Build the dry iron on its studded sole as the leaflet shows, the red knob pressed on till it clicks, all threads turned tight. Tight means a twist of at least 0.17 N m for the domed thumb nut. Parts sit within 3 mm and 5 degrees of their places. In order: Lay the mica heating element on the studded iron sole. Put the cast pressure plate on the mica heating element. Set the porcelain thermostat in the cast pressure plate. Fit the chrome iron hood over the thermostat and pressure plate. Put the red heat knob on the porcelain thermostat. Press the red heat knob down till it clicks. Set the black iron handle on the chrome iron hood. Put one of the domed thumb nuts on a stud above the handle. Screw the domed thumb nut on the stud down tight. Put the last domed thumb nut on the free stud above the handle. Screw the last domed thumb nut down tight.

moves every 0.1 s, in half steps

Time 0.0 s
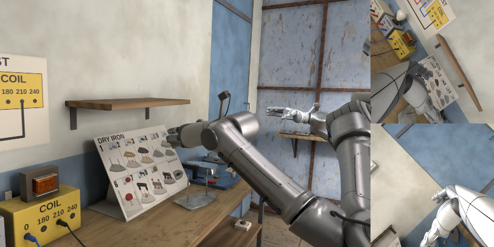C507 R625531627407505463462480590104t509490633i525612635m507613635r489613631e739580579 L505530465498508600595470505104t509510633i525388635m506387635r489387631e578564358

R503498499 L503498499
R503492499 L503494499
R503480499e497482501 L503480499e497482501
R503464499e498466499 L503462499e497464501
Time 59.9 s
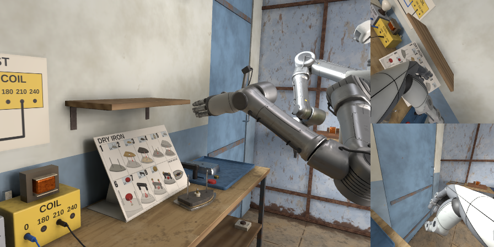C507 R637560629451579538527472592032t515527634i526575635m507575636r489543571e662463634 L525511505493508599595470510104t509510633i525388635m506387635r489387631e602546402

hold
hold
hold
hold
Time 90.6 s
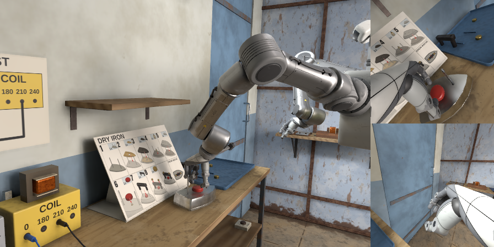C507 R636560628452579538527472592032t515527634i526575635m507575636r489543571e662463634 L514592511501600500567500426022t515477622i517423624m507453580r489457571e551479436

Lt501491500i501511500
Lt502490500i501505500
Lt501495500i501505500
Lt500499500i500501500
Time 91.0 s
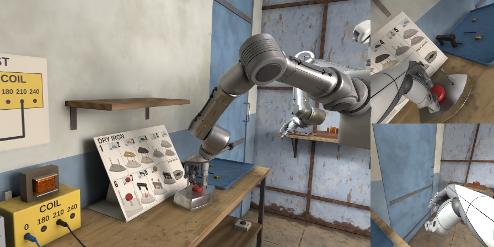C507 R636560628452579538527472592032t515527634i526575635m507575636r489543571e662463634 L514592511501600500567500426007t517465622i518432624m507453580r489457571e551479436

Lt500494498i501509497m500500499r500500499
Lt500498500i500502500m500500501r500500501
Lt501494498i501505498m500500499r500500499
L504506499t500501500i500498501m500500501r500500501
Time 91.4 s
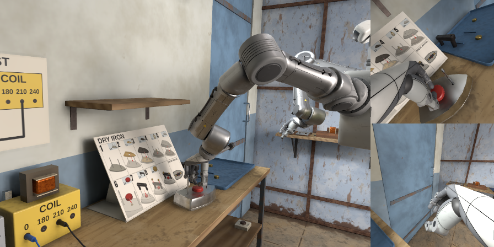C507 R636560628452579538527472592032t515527634i526575635m507575636r489543571e662463634 L514592511501600500567500426001t518462622i519437623m507453580r489457571e551479436

L504514499t500501501
L502518501
L502518501t500501501
L504522499i499498502
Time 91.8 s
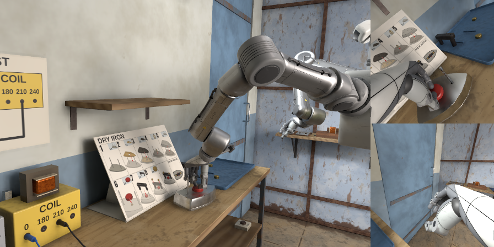C507 R636560628452579538527472592032t515527634i526575635m507575636r489543571e662463634 L514595511500600501567500426002t518463621i519437622m507453580r489457572e550480437

L503528499t500501501
Lt500498500i500500501m500500499r500500499
Lt501491499i501506499m500500497r500500497
L501514496t501482495i502514494m500500496
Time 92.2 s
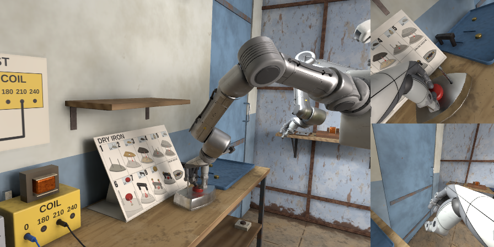C507 R636560628451579538527472592032t515527634i526575635m507575636r489543571e662463634 L515595511500600501567501426000t518462620i520439620m507453579r489457571e549481438

L501502496t503473490i504521488r500500497
L501496498t502479492i504517490m500500497r500500497
L502496501499500502500t498508504i498491506m500500502r500500503
Lt498509504i498491505m500501504
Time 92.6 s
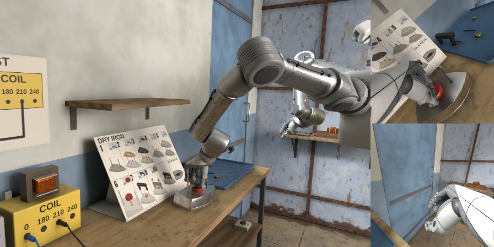C507 R636560628452579538527472592032t515527634i526575635m507575636r489543571e662463634 L514595511500600500567500426000t519455619i520444619m507453576r489457568e550481438

Lm500500505
Lt499506502i499492503
Lt499505502i499493503
L503500499t499505502i499493503
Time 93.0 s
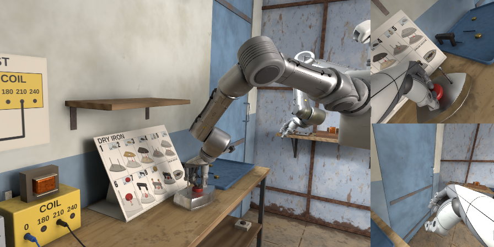C507 R636560628452579538527472592032t515527634i526575635m507575636r489543571e662463634 L514595511500600500567500426000t518462621i519438622m507453580r489457572e550480437

Li498494504
Li498494504
hold
hold
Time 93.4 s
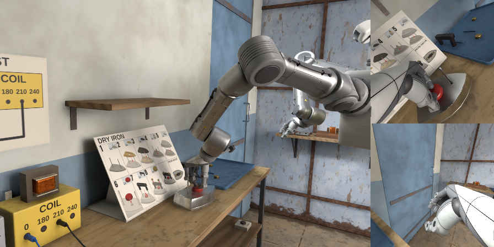C507 R636560628452579538527472592032t515527634i526575635m507575636r489543571e662463634 L515594511500600501567500426005t517465623i519436623m507453580r489457572e550480437

L502494501t499504501i498492503
L502484501t499508500i498487502
L502472501t499508499i498484500
L504458499t499508499i499492498
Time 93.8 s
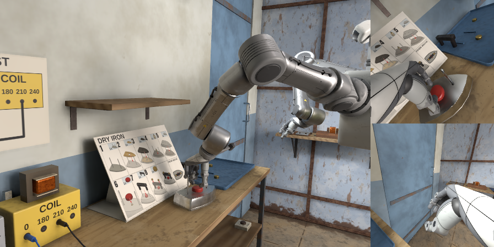C507 R636560628452579538527472592032t515527634i526575635m507575636r489543571e662463634 L514592511500600500567500426018t516472623i517423625m507453580r489457572e551479436

L504434499i500498498
L506414502
L510408507500492500500
L516420516500484500500t500501500
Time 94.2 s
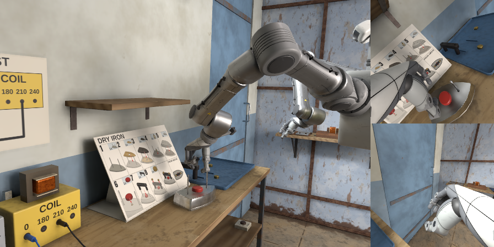C507 R636560628452579538527472592032t515527634i526575635m507575636r489543571e662463634 L515578511500600500568500427024t515477622i517421624m507453580r489457572e558473430

L523452526501474498500
L525482533498468499500
L526498538498464499500
L524498537499462502500
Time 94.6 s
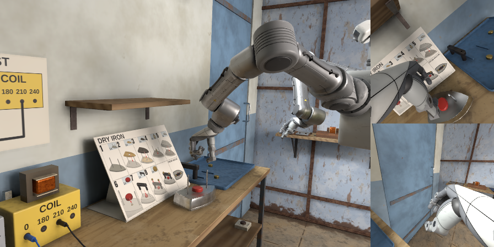C507 R636560628452579538527472592032t515527634i526575635m507575636r489543571e662463634 L519570518501600500583499444024t515477622i517421624m507453580r489457572e556472432

L526498536499462502500
L529498534497464501500
L530498537497464501500
L528498536497464501500
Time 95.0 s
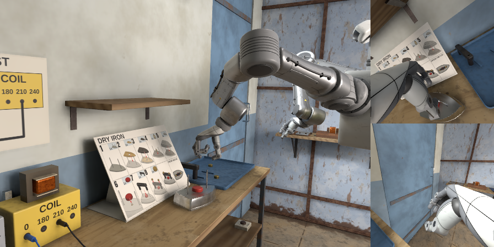C507 R636560628452579538527472592032t515527634i526575635m507575636r489543571e662463634 L524570525500600499595500469024t515477622i517421624m507453580r489457572e549476441

L528498536499464502500e459516575
L528500536499464502500
L528498538497464501500
L528498538497464501500
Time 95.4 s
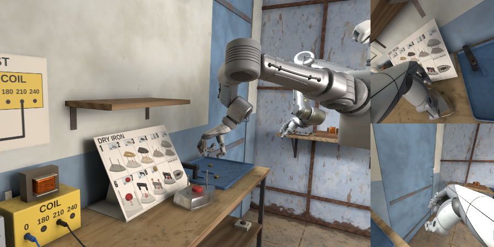C507 R636560628452579538527472592032t515527634i526575635m507575636r489543571e662463634 L530570533499600499600501495024t515477622i517421624m507453580r489457572e541479456

L526498544497464501500
L524500550497464501500
L524500558497464501500
L522498564497464501500
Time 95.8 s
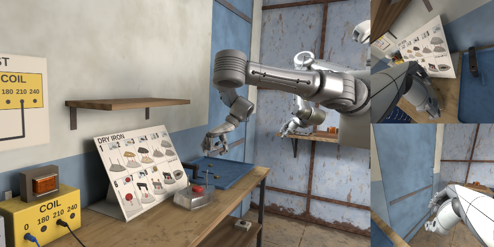C507 R636560628452579538527472592032t515527634i526575635m507575636r489543571e662463634 L534570543499600498597502522024t515477622i517421624m507453580r489457572e535484475

L520498569497464501500
L516498574499464502500
L515498580499464502500e504518613
L513498584499464502500e513502617
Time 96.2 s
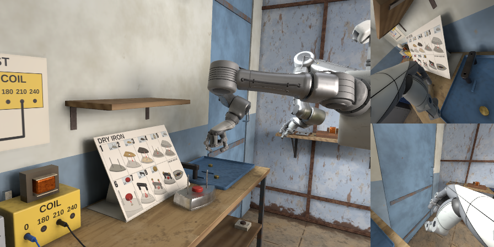C507 R636560628452579538527472592032t515527634i526575635m507575636r489543571e662463634 L537570559499600496588503547024t515477622i517421624m507453580r489457572e534489498

L513498586499466504500e523488620
L509498585499466504500e530486617
L496496578499464504500e535486608
L482496570499464504500e537490596
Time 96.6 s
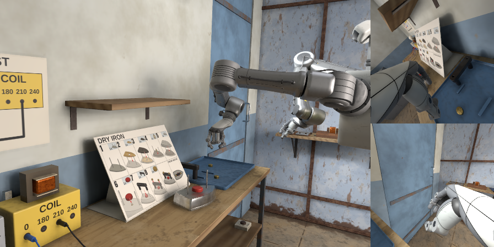C507 R636560628452579538527472592032t515527634i526575635m507575636r489543571e662463634 L538570577498600494572506569024t515477622i517421624m507453580r489457572e540486522

L457496556501464504500e530500570
L433498540501466503500e520520548
L411498516501470503500
L399502495501474503500
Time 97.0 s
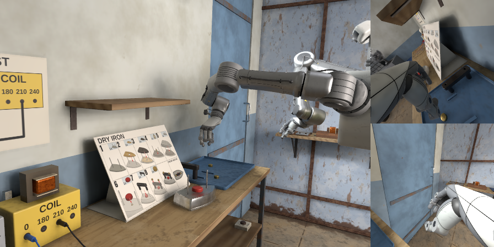C507 R636560628452579538527472592032t515527634i526575635m507575636r489543571e662463634 L525570586498600493553507585024t515477622i517421624m507453580r489457572e545488533

L394512485503478503500
L401528481503482503500
L433554485501490503500
L467574492501496503500
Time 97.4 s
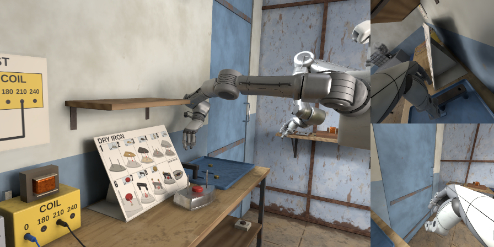C507 R636560628452579538527472592032t515527634i526575635m507575636r489543571e662463634 L506574584498600494541506591024t515477622i517421624m507453580r489457572e545496535

L489566494
L499546496
L503522497
L503506497499500502500
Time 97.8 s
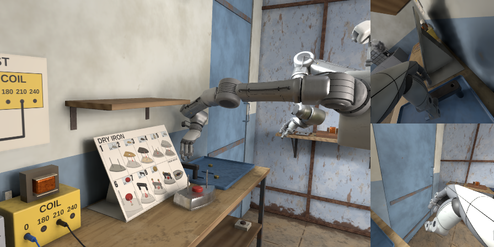C507 R636560628452579538527472592032t515527634i526575635m507575636r489543571e662463634 L504587583498600494540507591024t515477622i517421624m507453580r489457572e547503537

hold
hold
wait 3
L503496497
hold
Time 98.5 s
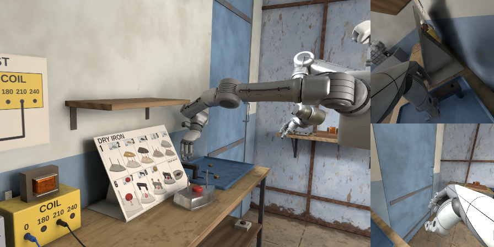C507 R636560628452579538527472592032t515527634i526575635m507575636r489543571e662463634 L504587583497600493540507591024t515477622i517421624m507453580r489457572e547504537

hold
hold
L503506499
L503516497
L503522497
